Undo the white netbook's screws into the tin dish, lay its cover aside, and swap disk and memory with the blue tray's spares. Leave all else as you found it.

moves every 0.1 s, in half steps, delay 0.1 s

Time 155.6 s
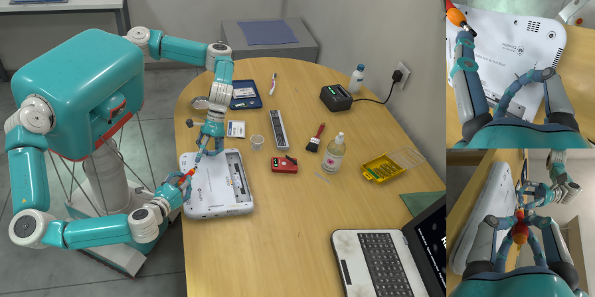C544 R481709432542520588570430483017t500484622i514500622m500514622r484500622e386706386 L497717468480588457409500542000t500506611i586500616m500493611r414500616e506680563

R519506541i469508477m505465472r530509479e518504509 L499496502
R519506541i469508477m505465472r530509479e520506510
R518506543i469508477m505465472r530509479
R513504533i469508477m505465472r530509479
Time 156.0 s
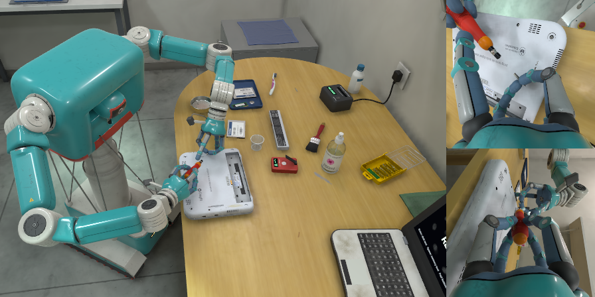C544 R485711442542520588570430483017t500484622i514500622m500514622r484500622e391707389 L497716468479586454409500542000t500506611i586500616m500493611r414500616e506680564

R506500517i469508477m505465472r530509479
Ri469508477m505465472r530509479
Ri469508477m505465472r530509479
Ri469508477m505465472r530509479
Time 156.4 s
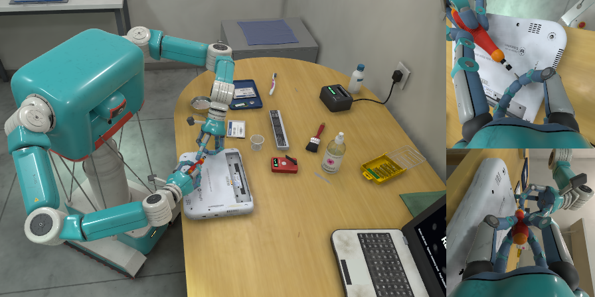C544 R487712446542520588570430483017t500484622i514500622m500514622r484500622e393708390 L497716468479586454409500542000t500506611i586500616m500493611r414500616e506680564

R499496502i469508477m505465472r530509479
R502496505i469508477m505465472r530509479
R504498508i469508477m505465472r530509479
R502498507i469508477m505465472r530509479
R500498506i469508477m505465472r530509479
Ri469508477m505465472r530509479
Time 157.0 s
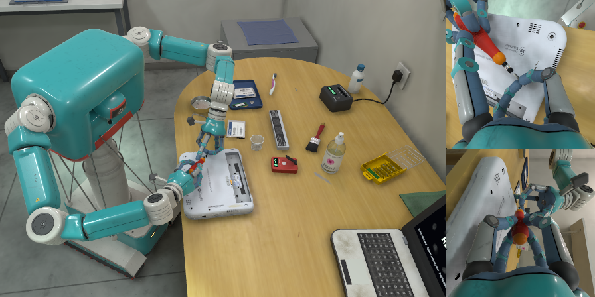C544 R488712447542520588570430483017t500484622i514500622m500514622r484500622e394708390 L497716468479586454409500542000t500506611i586500616m500493611r414500616e506680564

Ri469508477m505465472r530509479
Ri469508477m505465472r530509479
Ri469508477m505465472r530509479
R499496502i469508477m505465472r530509479
Ri469508477m505465472r530509479
R500498504i469508477m505465472r530509479
R502498507i469508477m505465472r530509479
R502498507i469508477m505465472r530509479
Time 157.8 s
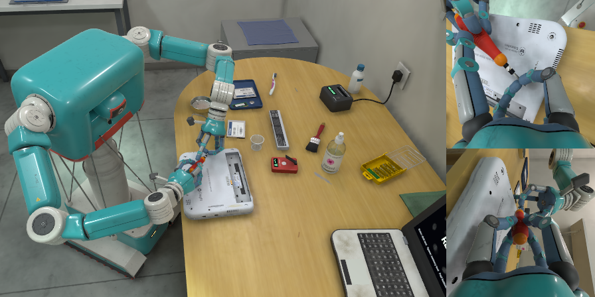C544 R488712448542520588570430483017t500484622i514500622m500514622r484500622e394708391 L497716468479586454409500542000t500506611i586500616m500493611r414500616e506680564

Ri469508477m505465472r530509479
R500498504i469508477m505465472r530509479
Ri469508477m505465472r530509479
Ri469508477m505465472r530509479
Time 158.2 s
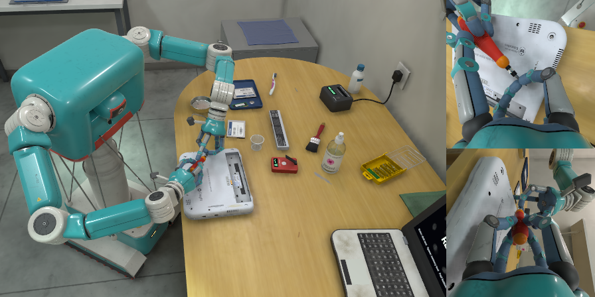C544 R489712449542520588570430483017t500484622i514500622m500514622r484500622e395709391 L497716468479586454409500542000t500506611i586500616m500493611r414500616e506680564

Ri469508477m505465472r530509479
Ri469508477m505465472r530509479
Ri469508477m505465472r530509479
R497498501i469508477m505465472r530509479
Ri469508477m505465472r530509479
R499500502i469508477m506465472r530509479
Ri469508477m506465472r530509479
R499498502i469508477m506465472r530509479
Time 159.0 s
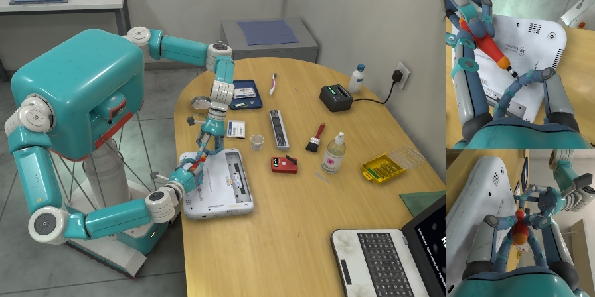C544 R489713449542520588570430483017t500484622i514500622m500514622r484500622e395709391 L497716468479586454409500542000t500506611i586500616m500493611r414500616e506680564

Ri469508477m506465472r530509479
Ri469508477m506465472r530509479
Ri469508477m506465472r530509479
R499498502i469508477m506465472r530509479
Ri469508477m506465472r530509479
R499500504i469508477m506465472r530509479
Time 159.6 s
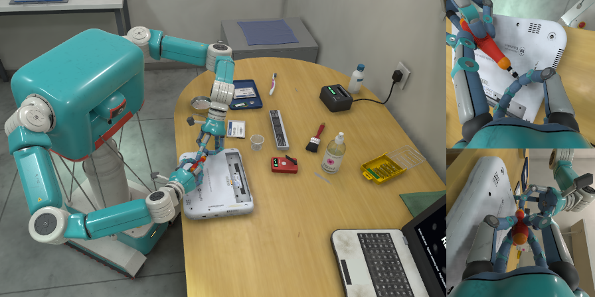C544 R489713449542520589570430483017t500484622i514500622m500514622r484500622e395709391 L497716468479586454409500542000t500506611i586500616m500493611r414500616e506680564

R500500504i469508477m506465472r530509479
Ri469508477m506465472r530509479
Ri469508477m506465472r530509479
Ri469508477m506465472r530509479
Ri469508477m506465472r530509479
Ri469508477m506465472r530509479
R499496502i469508477m506465472r530509479
Ri469508477m506465472r530509479
R500498504i469508477m506465472r530509479
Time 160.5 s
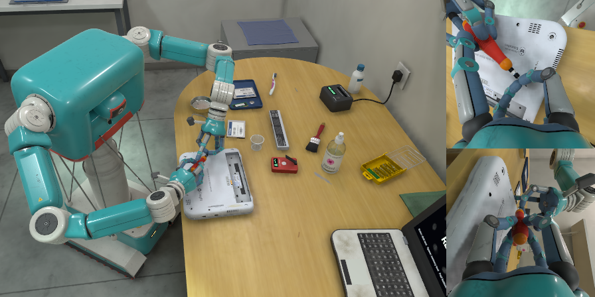C544 R489713450542520588570430483017t500484622i514500622m500514622r484500622e395709391 L497716468479586454409500542000t500506611i586500616m500493611r414500616e506680564

R500498504i469508477m506465472r530509479
Ri469508477m506465472r530509479
R499496504i469508477m506465472r530509479
Ri469508477m506465472r530509479
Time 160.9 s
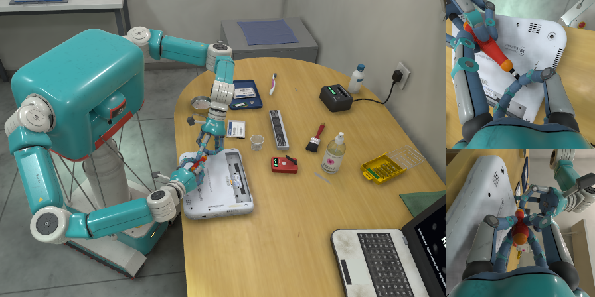C544 R489713450542520588570430483017t500484622i514500622m500514622r484500622e395709392 L497716468479586454409500542000t500506611i586500616m500493611r414500616e506680564

Ri469508477m506465472r530509479
Ri469508477m506465472r530509479
Rt500524484i468508475m505464470r532509477 Lt500499499m500502498
R499498502t500527481i465507470m505461465r535508472 Lt500501500m500501500
Rt500529477i462507465m504459459r538508467 Lt500502500m500498500
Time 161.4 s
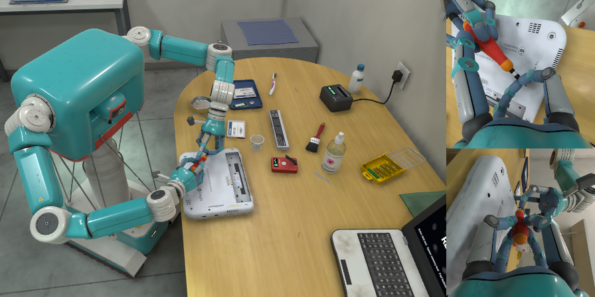C544 R489713451542520588570430483017t500484622i514500622m500514622r484500622e395709392 L497716468479586454409500542000t500506611i586500616m500493611r414500616e506680565

Rt500525483i467508474m505464470r533509475 Lt500503500m500497500
Rt500523485i470508478m506469478r530509479 Lt500504500m500495500
Ri470508478m506468476r530509479 Lt500507500i503500498m500491500r497500498
Ri470508477m506465472r530509479 Li506500495m500491501r494500495
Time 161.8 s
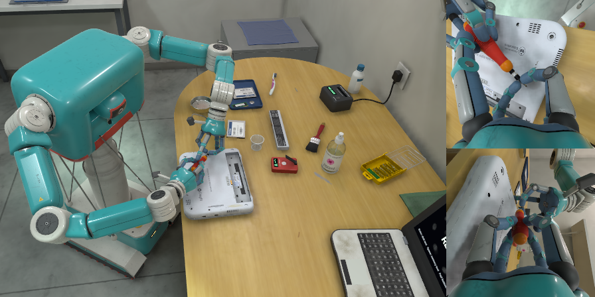C544 R489713451542520588570430483017t500484622i514500622m500515622r484500622e395709392 L497716468479586454409500542006t500509611i586500616m500491611r414500616e506680564

Ri469508477m505465472r530510479 Li508500494m500495500r492500494
Ri469508477m505465472r530509479 Li507500495m500499500r493500495
Ri470508477m505465472r530509479 Li505500496m500501500r495500496
Ri470508477m505465472r530509479
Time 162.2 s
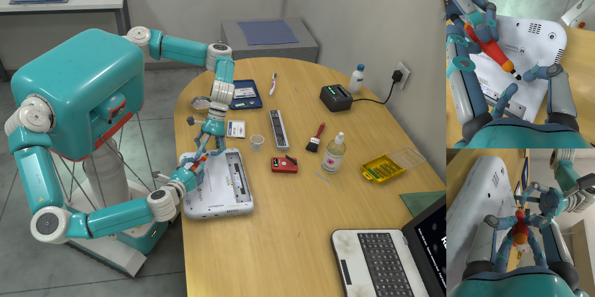C544 R489713451542520588570430483017t500484622i514500622m500515622r484500622e395709392 L497716468479586454409500542016t500514611i595500610m500485611r405500610e506680564

Ri470508477m505465472r530509479
Ri469508477m505465472r530509479 L499494504i502500498r498500498
Ri469508477m505465472r530509479 L502490507i502500498r498500498
Ri470508477m505465472r530509479 L507480515r497500497
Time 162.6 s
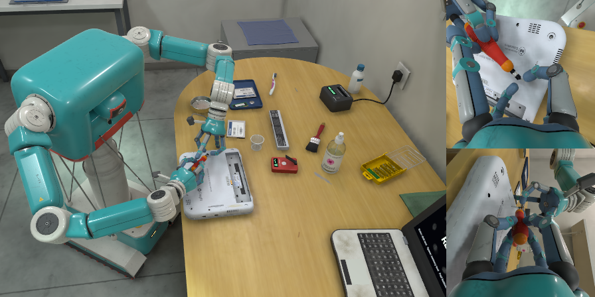C544 R490713451542520588570430483017t500484622i514500622m500515622r484500622e395709392 L497716469479586454409500542016t500514611i593500611m500485611r406500611e506680565

Ri470508477m505465472r530509479 L512468526
Ri470508477m505465472r530509479 L510462547505488504500i502500498r498500498
Ri470508477m505465472r530510479 L504466570515472512500
R497494501499500502500i470508477m505465472r530510479 L494474590523452517500i502500498
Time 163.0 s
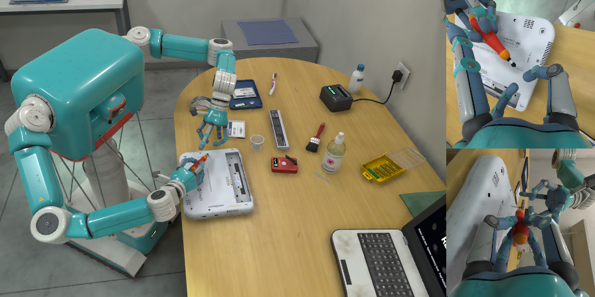C544 R490713451542520588570430483017t500484622i514500622m500515622r484500622e395709392 L500710476480587455407497536016t500514611i592500612m500485611r407500611e507678570

R497492501495500502500i470508477m505465472r530510479 L485486603531434520500i502500498r498500498
R497490503488500504500i470508478m505465472r530510479 L479496607533424521500i502500498
R499490504482500508500i470508478m505465472r530510479 L479500607533422521500r498500498
R500488506476500512500i469508477m505465472r530510479 L478500609532420518500r498500498
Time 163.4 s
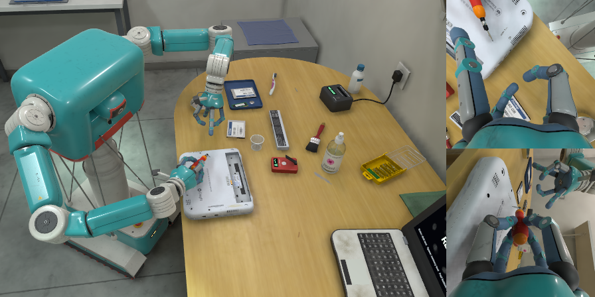C544 R489712451541526587571431487017t500484622i514500622m500515622r484500622e396707391 L496708498485593466403479486016t500514611i590500613m500485611r408500612e508671586

R498486510471500515500i469508477m505465472r530510479e519432484 L478498609530418516500r498500498e485462575
R498478512458490497500i470508477m505465472r530510479 L477498607529418513500i504500497r498500498e479460573
R500474513441468465500t500524483i468508475m505463469r532509476 L477498607528416511500
R501472515429448445500t500523485i470508478m505465472r530510479 L479500607528416506500
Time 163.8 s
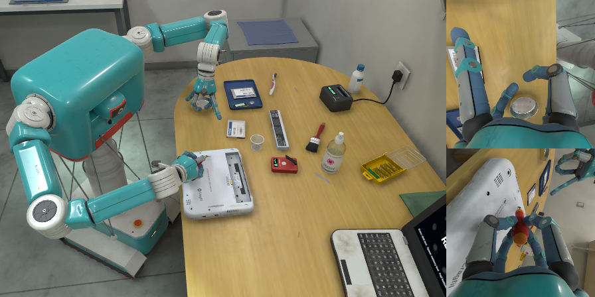C544 R489710452537549579571431509017t500484622i514500622m500515622r484500622e400694388 L491709522491597479432479430016t500514611i591500613m500485611r410500614e504664603

R502470518426438440500i470508477m505465472r530510479 L479498607526416504500i503500497r496500497
R501470520427432443500t500526482i466508473m505462467r534509474e547444518 L478498603523418500500i503500497
R502472522429426450500t500528479i463507468m504460462r537508470e547440522 L479498597520424497500i503500497
R504474523433420456500t500530476i461506463m504458457r540507465 L484498577516438497500r497500497
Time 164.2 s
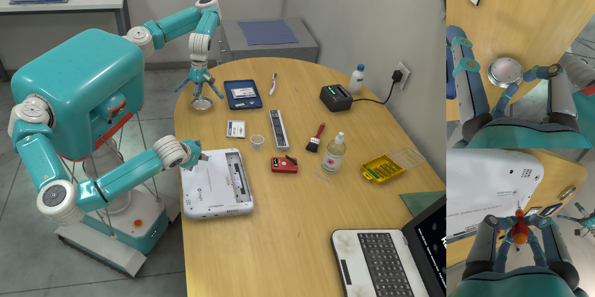C544 R490705455530573562519432571017t500484622i514500622m500514622r484500622e409683390 L487709544497600494486493401016t500514611i593500612m500485611r408500612e496657618

R506476524436414461500i461506463m504459459r539507465 L489498551510458497500r497500497
R506478524440410467500i461506463m505460463r539507465 L494498528505478498500r497500497
R505480526442406472500i461506463m505461464r539507465
R507484528446402480500i461506463m505460463r539507465
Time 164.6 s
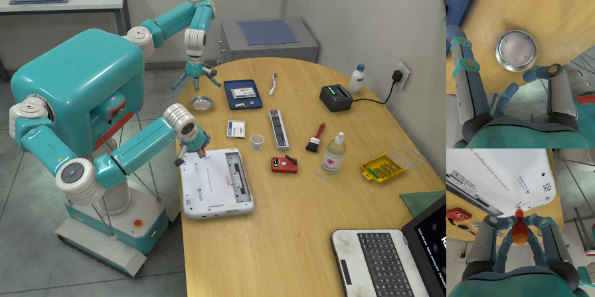C544 R491701460519590540451474583016t500485621i514500622m500515622r484500622e420672399 L485709554500600500514500401016t500514611i593500611m500485611r407500612e489654627

R508486529450398485500i461506463m504460462r539507465e551454562 L500498500500500500500
R507488526456402492500i461506463m504460462r539507465
R505490526460408498500i461507464m504460463r539507465
R506494524467420503500i461507464m505460463r539507465
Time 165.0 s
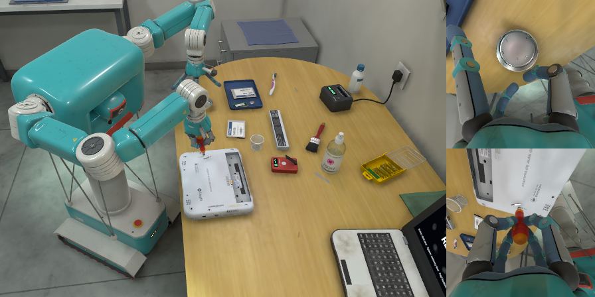C544 R492699465507599515405502532016t500485621i514500622m500515622r484500622e431663412 L485709554500600500514500401016t500514611i593500611m500485611r407500611e489654627

R506496519475438504500i461507464m504460463r539507465
R502498511484460503500t500528479i463507467m505462466r537508469
R500502504493480502500t500523485i468509476m506467475r531510477
R497504501i470508478m506468476r530510479
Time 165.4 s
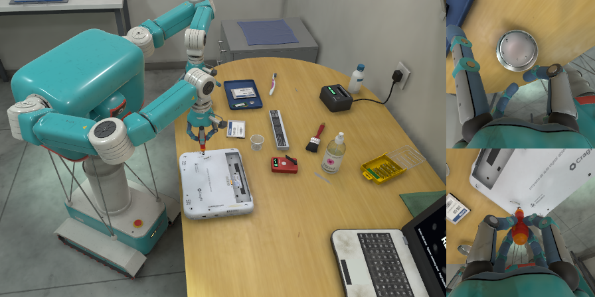C544 R493699468502600500400502491016t500485621i514500622m500515622r484500622e437660422 L485709554500600500514500401016t500514611i593500611m500485611r407500611e489654627

R498506499i470508477m505465471r530510479
R498504499t500523485i469508477m505465471r530510479
R499502502i469508477m505465471r530510479
R499500502i470508477m505465471r530510478
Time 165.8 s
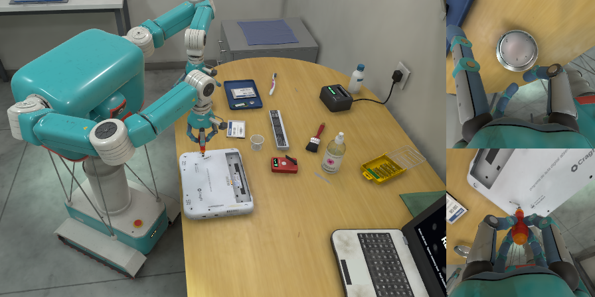C544 R493700468501600500400501490017t500484622i514500622m500515622r484500622e437661423 L485709554500600500514500401016t500514611i593500611m500485611r407500611e489654627

Ri470508477m505465471r530510478
Ri470508477m505465471r530510479
Ri469508477m505465471r530510479
Ri469508477m505465471r530510479
R496494499i470508477m505465471r530510479
R495486496i470508477m505465471r530510479
R491476490503506499500i470508477m505465471r530510479
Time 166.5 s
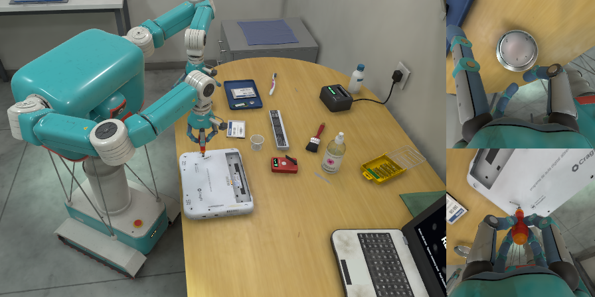C544 R493700468501600500400501491017t500484622i514500622m500515622r484500622e437661422 L485709554500600500514500401016t500514611i593500611m500485611r407500611e489654627

R485468484508518495500i470508477m505465471r530510479
R481474476516534491500i470508477m505465471r530510479e470496450
R478490473525552486500i470508477m505465471r530510479e454510429
R476504472531562486500i470508477m505465471r530510479
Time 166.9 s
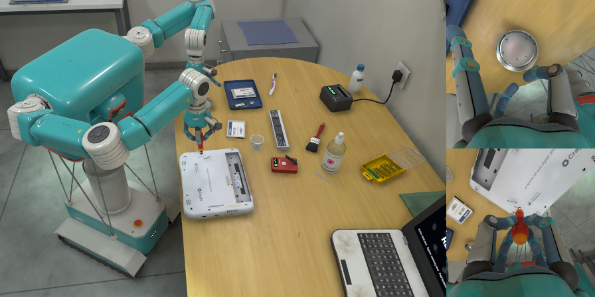C544 R491695464505600506400505504017t500484622i514500622m500515622r484500622e433659416 L485709554500600500514500401016t500514611i593500611m500485611r407500611e489654627

R477510470536564490500i470508477m505465471r530510479
R479510471541564494500i470508477m505465471r530510479
R478508473542562497500i470508477m505465471r530510479
R476508472543560499500i470508477m505465471r530510479 L498496493500506500500
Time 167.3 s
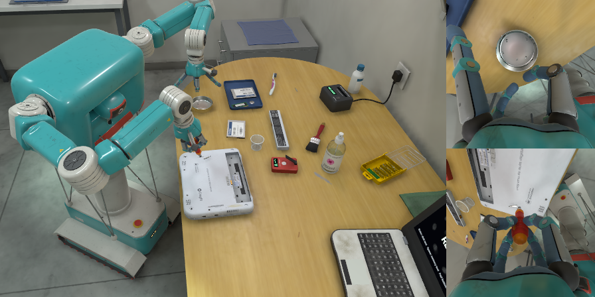C544 R487698458521594526414505551017t500484622i514500622m500515622r484500622e421667400 L485709554500600500514500401016t500514611i593500611m500485611r407500611e489654627

R478510473547558500500i470508477m505465471r530510479 L501492481499516502500
R479512471550556504500i470508477m505465471r530510479e422540452 L506486455497536503500
R477512470552554509500i469508477m505465471r530510479 L508482426492558504500
R479510471555552512500i469508477m505465471r530510479 L510480405489576502500e549512416
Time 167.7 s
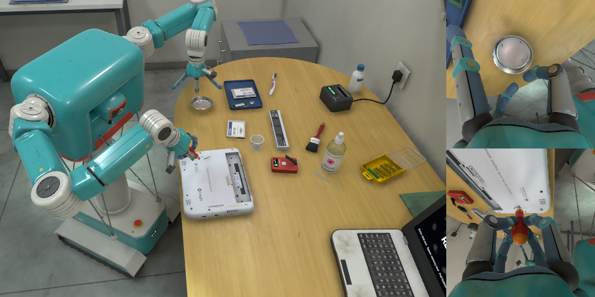C544 R483700453536582545443481580017t500484622i514500622m500515622r484500622e406676388 L485708550499600499500499400016t500514611i593500611m500485611r407500611e493655622

R478510473557548513500i470508477m505465471r530510479 L513480392487588501500
R478510473556546515500i470508477m505465471r530510479 L515482386485594501500
R478512473559542518500i470508477m505465471r530510479 L513488385485594501500
R478512473561538519500i469508477m505465471r530510479 L514494383484594498500
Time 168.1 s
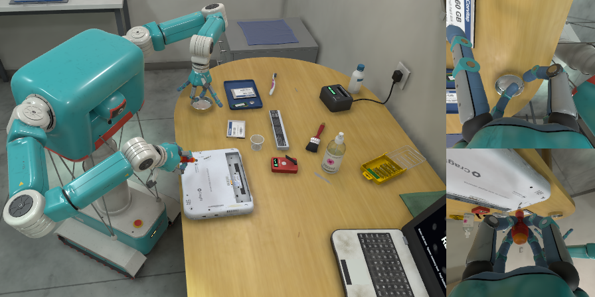C544 R479702447547565560478443579017t500484622i514500622m500515622r484500622e391684382 L489705527494599492442490419016t500514611i593500611m500485611r407500611e503659603

R479512471562534521500i470508477m505465471r530510479 L515500382480594497500
R478510473564530522500i470508477m505465471r530510479e439540498 L514502383479594494500e506524404
R478512474566526525500i470508477m505465471r530510479 L515502386477592493500
R478512473566522525500i470508477m505465471r530510479 L514500383476592491500
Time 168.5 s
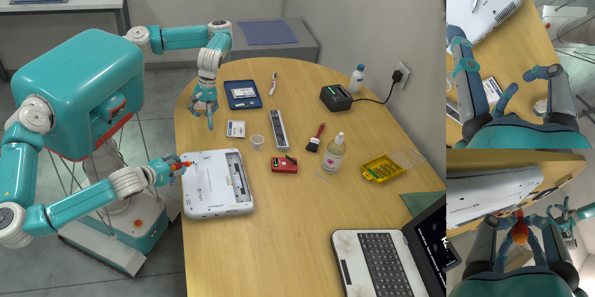C544 R475705441556542571509411546017t500484622i514500622m500515622r484500622e376693380 L493705501488598485404485477016t500514611i593500611m500485611r407500611e508665580

R480512473567518525500i470508477m505465471r530510479 L514500383474592488500
R479510475569514528500i470508477m505465471r530510479 L513508396476582489500
R478512474569510528500i470508477m505465471r530510479 L512522412478570490500
R479510475565506526500i470508477m505465471r530510479e475578538 L507538443484546492500
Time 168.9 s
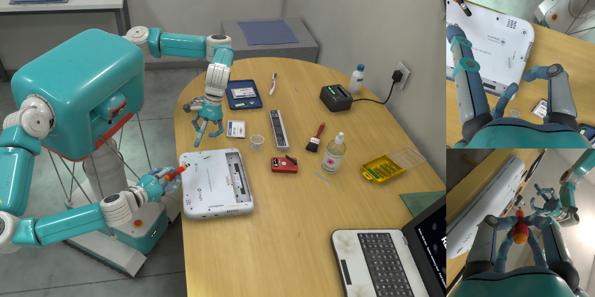C544 R470708435561517577532405496017t500484622i514500622m500515622r484500622e366705383 L496706477482596478410493542016t500514611i593500611m500485611r407500611e506670559

R481510476561500525500i470508477m505465471r530510479e484588548 L503548475493520495500
R484508481550498521500i470508477m505465471r530510479e491576548 L500538496
R490506488534500513500i470508477m505465471r530510479e497554537 L499518502
R494502493519500507500i470508477m505465471r530510479e500530523
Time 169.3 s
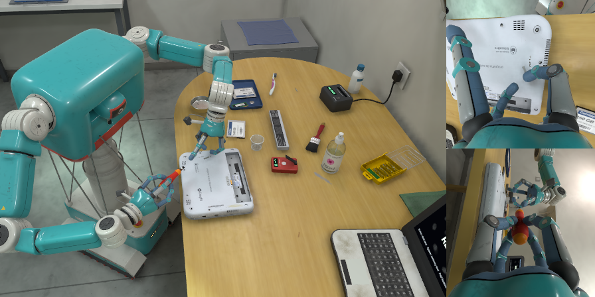C544 R467710430561494579549424457017t500484622i514500622m500515622r484500622e362721392 L497715469481595476421499561016t500514611i593500611m500485611r407500611e504675553

Ri470508477m505465471r530510479e501512509
Ri470508477m505465471r530510479
Ri470508477m505465471r530510479
Ri470508477m505465471r530510479
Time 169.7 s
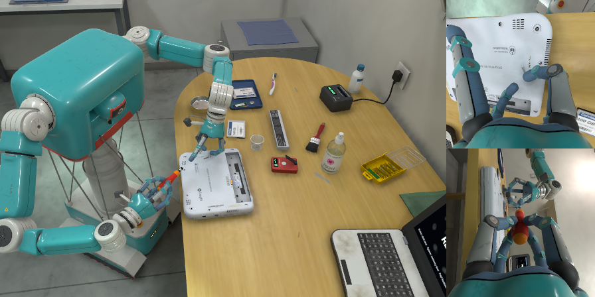C544 R466710429562490578551430450017t500484622i514500622m500515622r484500622e362725395 L497715469481595476420500561016t500514611i593500611m500485611r407500611e504676554

Ri470508477m505465471r530510479
Ri470508477m505465471r530510479 L499500502
Ri470508477m505465471r530510479 L497512503
Ri470508477m505465471r530510479 L496524505
Ri470508477m505465471r530510479 L498526506
Ri470508477m505465471r530510479 L499520504
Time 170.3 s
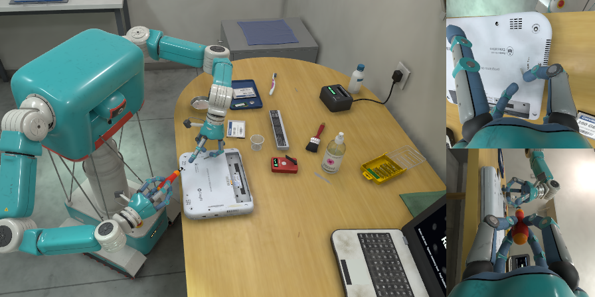C544 R466710429562490578551430451017t500484622i514500622m500515622r484500622e362725395 L497718469481595476420500561016t500514611i593500611m500485611r407500611e504677554

Ri470508477m505465471r530510479 L497516501
Ri470508477m505465471r530510479 L498512499
Ri470508477m505465471r530510479 L500506500
Ri470508477m505465471r530510479 L499500502
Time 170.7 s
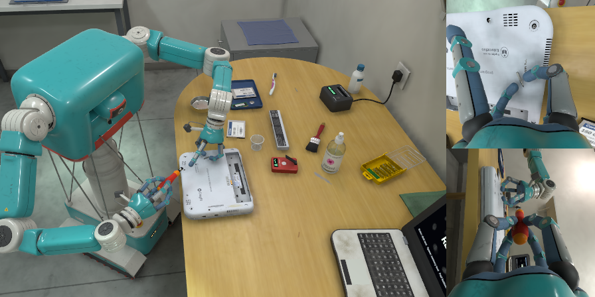C544 R466710429562490578551430451017t500484622i514500622m500515622r484500622e362725395 L497723470481595476420500560016t500514611i593500611m500485611r407500611e504680555

Ri470508477m505465471r530510479
Ri470508477m505465471r530510479
Ri470508477m505465471r530510479 Lt500497501m500504501
Ri470508477m505465471r530510479 Lt500496500
Ri470508477m505465471r530510479 Lt500496500m500505500
Ri470508477m505465471r530510479 Lt500495500m500505500
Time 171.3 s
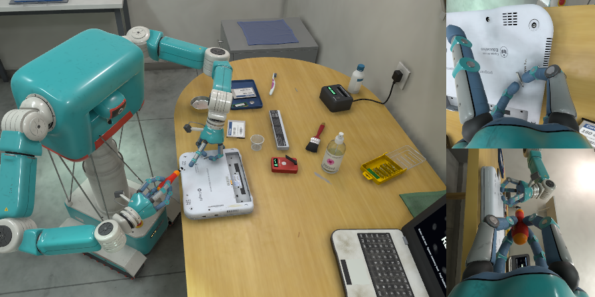C544 R466710429562490578551430451017t500484622i514500622m500515622r484500622e362725395 L497723470481595476420500560009t500511611i593500611m500489611r407500611e504680555

Ri470508477m505465471r530510479 Lt500496500m500505500
Ri470508477m505465471r530510479 Lt500496500m500504500
Ri470508477m505465471r530510479 Lt500496500m500505500
Ri470508477m505465471r530510479 Lt500499500m500501500
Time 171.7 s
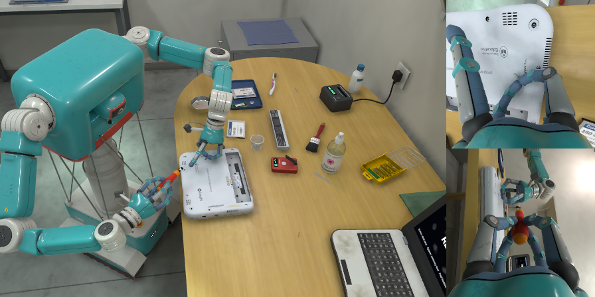C544 R466710429562490578551430451017t500484622i514500622m500515622r484500622e362725395 L497723470481595476420500560000t500506611i593500611m500493611r407500611e504680555

Ri470508477m505465471r530510479 Lt500498498i501500499m500504497r499500499
Ri470508478m505465471r530510479 L498500499i499500501r501500501
Ri470508478m505465471r530510479 Lt500497498i497500502m500505497r502500502
Ri470508477m505465471r530510479 Lr502500502
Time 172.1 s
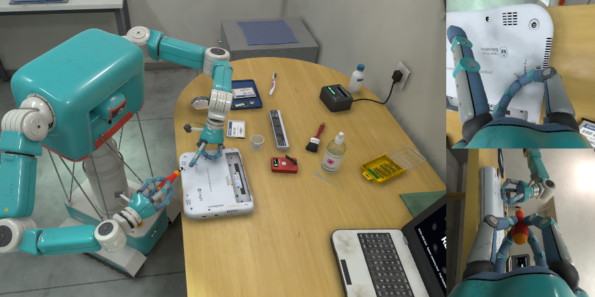C544 R466710429562490578551430451017t500484622i514500622m500515622r484500622e362725395 L497723470481595476420500560000t500507611i592500612m500494611r408500612e504680555

Ri470508477m505465471r530510479 Li498500502r502500502
Ri470508477m505465471r530510479 Li495500503
Ri470508478m505465471r530510479
Ri470508478m505465471r530510479
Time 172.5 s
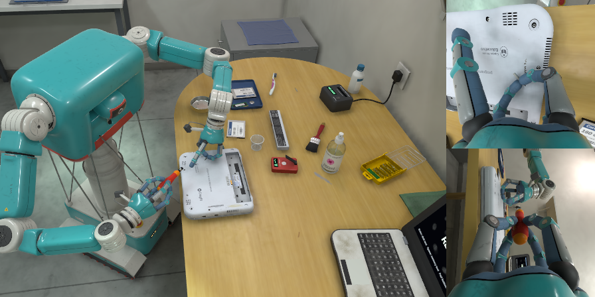C544 R466710429562490578551430451017t500484622i514500622m500515622r484500622e362725395 L497723470481595476420500560000t500506611i588500615m500494611r411500615e504680555

Ri470508477m505465471r530510479 Li496500502
Ri470508477m505465471r530510479
Ri470508477m505465471r530510479 L498494499
Ri470508478m505465471r530510479 L498490499
Ri470508478m505465471r530510479 L498482499501502498500m500504497
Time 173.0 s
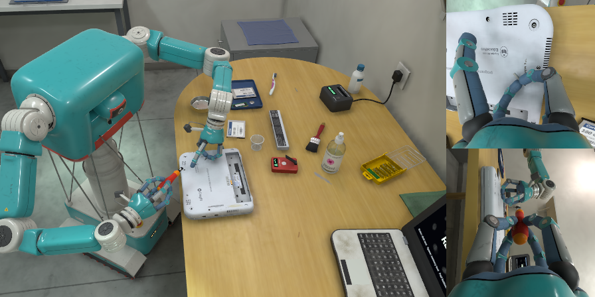C544 R466710429562490578551430451017t500484622i514500622m500515622r484500622e362725395 L497722470481595476420500560000t500506611i583500618m500494611r412500615e504680555

Ri470508478m505465471r530510479 L497476501503500497500i502500500
Ri470508477m505465471r530510479 L497470501503500497500i502500499
R500496504i470508477m505465471r530510479 L500466500503500497500i502500499r498500498
R511498517i470508478m505465471r530510479 L500466500503500497500i504500497
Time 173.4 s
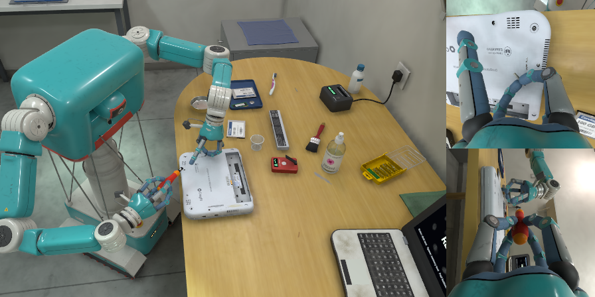C544 R466710429562490578551430451017t500484622i514500622m500515622r484500622e362725395 L497718470483596478421500561000t500506611i586500617m500494611r412500615e504677554

R522498532i470508478m505465471r530510479 L498466499503500497500
R528498538i470508478m505465471r530510479 L497468501503500497500
R528498538i470508477m505465471r530510479 L497470501503500497500
R528500538i470508477m505465471r530510479 L497478501503500497500
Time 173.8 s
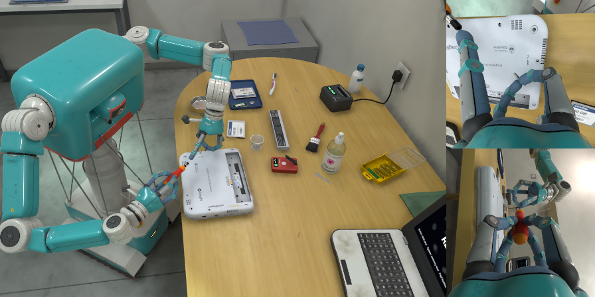C544 R471711436561490578551430451017t500484622i514500622m500515622r484500622e366727396 L497711470485597480421500561000t500506611i587500616m500494611r414500617e503672552

R528500538i470508478m505465471r530510479 L500484500
R528500538i470508478m505465471r530510479 L500490500
R528498538i470508478m505465471r530510479
R527500536i470508478m505465471r530510479e530500505
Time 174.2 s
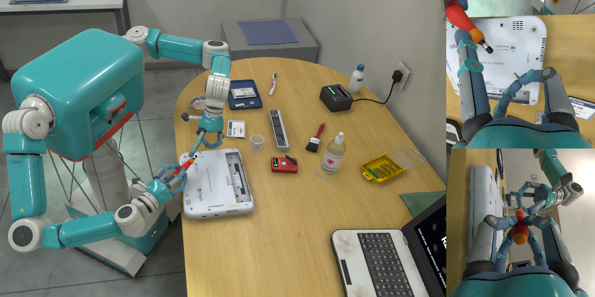C544 R477711444561490578551430451017t500484622i514500622m500515622r484500622e372728398 L497709470486597482421500561000t500506611i588500616m500494611r414500617e503670551

R525498535i470508478m505465471r530510479
R516498521i470508477m505465471r530510479
R504498508i470508477m505465471r530510479
Ri470508478m505465471r530510479
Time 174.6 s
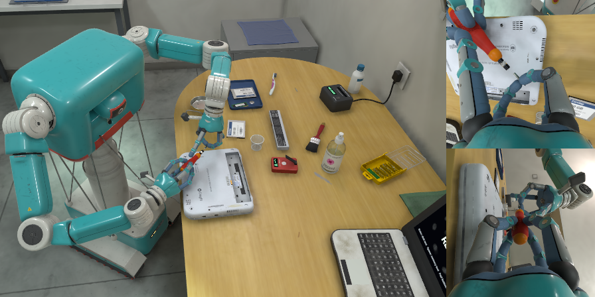C544 R482712450561490578551430451017t500484622i514500622m500515622r484500622e378729399 L497709470486597482421500561000t500506611i588500615m500494611r414500617e503670551

Ri470508478m505465471r530510479
R499496502i470508478m505465471r530510479
R502496505i470508478m505465471r530510479
R503496510i470508478m505465471r530510479
R503496510i470508478m505465471r530510479
R504496508i470508478m505465471r530510479
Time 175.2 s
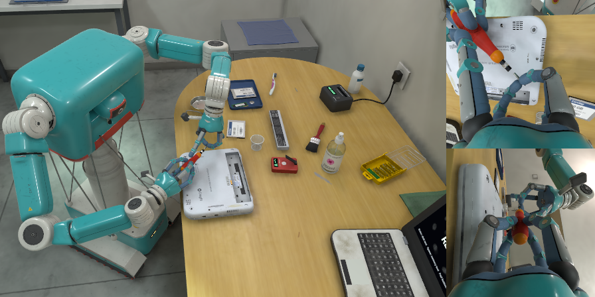C544 R482712451561490578551430451017t500484622i514500622m500515622r484500622e378729399 L497709470486597482421500561000t500506611i588500615m500494611r414500617e503670551

Ri470508477m505465471r530510479
R499498502i470508477m505465471r530510479
Ri470508478m505465471r530510479
Ri470508478m505465471r530510479
Ri470508478m506465471r530510479
